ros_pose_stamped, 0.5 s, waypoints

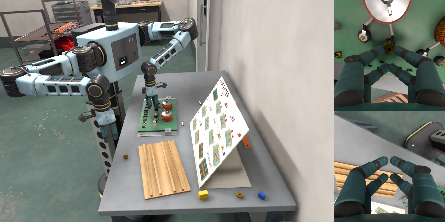R 301 -400 151, 0 0 -100, -81 59 0, 3, tips 19 -9 131, 19 9 131, -19 9 131, -19 -10 131. L 227 20 45, 0 0 -100, 73 -68 0, 12, tips 19 14 130, 19 -14 131, -19 -5 127, -19 5 127. Base. Camera 882 -922 713, -44 73 -53, 87 48 -6
right_pose: {position: {x: 0.3005, y: -0.4004, z: 0.1506}, orientation: {x: 0.452, y: -0.892, z: -0.002, w: 0.001}}
right_gripper: {position: 0.0026}
right_thumb: {thumb_x: 0.0187, thumb_y: -0.0093, thumb_z: 0.1309}
right_index: {index_x: 0.0186, index_y: 0.0094, index_z: 0.1313}
right_middle: {middle_x: -0.0186, middle_y: 0.0091, middle_z: 0.1311}
right_ring: {ring_x: -0.0186, ring_y: -0.0097, ring_z: 0.1310}
left_pose: {position: {x: 0.2272, y: 0.0197, z: 0.0452}, orientation: {x: 0.917, y: 0.400, z: -0.002, w: 0.001}}
left_gripper: {position: 0.0119}
left_thumb: {thumb_x: 0.0187, thumb_y: 0.0138, thumb_z: 0.1298}
left_index: {index_x: 0.0186, index_y: -0.0143, index_z: 0.1310}
left_middle: {middle_x: -0.0186, middle_y: -0.0046, middle_z: 0.1272}
left_ring: {ring_x: -0.0186, ring_y: 0.0049, ring_z: 0.1272}
base: {forward: 0.0000, left: 0.0000, turn_left: 0.000}

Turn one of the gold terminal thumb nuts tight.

right_pose: {position: {x: 0.3007, y: -0.4001, z: 0.1505}, orientation: {x: 0.451, y: -0.892, z: -0.002, w: 0.001}}
right_gripper: {position: 0.0029}
right_thumb: {thumb_x: 0.0187, thumb_y: -0.0095, thumb_z: 0.1310}
right_index: {index_x: 0.0186, index_y: 0.0100, index_z: 0.1307}
right_middle: {middle_x: -0.0186, middle_y: 0.0093, middle_z: 0.1310}
right_ring: {ring_x: -0.0186, ring_y: -0.0094, ring_z: 0.1309}
left_pose: {position: {x: 0.2260, y: 0.0239, z: 0.0459}, orientation: {x: 0.954, y: 0.300, z: -0.001, w: -0.003}}
left_gripper: {position: 0.0000}
left_thumb: {thumb_x: 0.0187, thumb_y: -0.0140, thumb_z: 0.1139}
left_index: {index_x: 0.0186, index_y: 0.0276, index_z: 0.1001}
left_middle: {middle_x: -0.0186, middle_y: 0.0253, middle_z: 0.1032}
left_ring: {ring_x: -0.0186, ring_y: -0.0251, ring_z: 0.1032}
base: {forward: 0.0002, left: 0.0001, turn_left: 0.000}
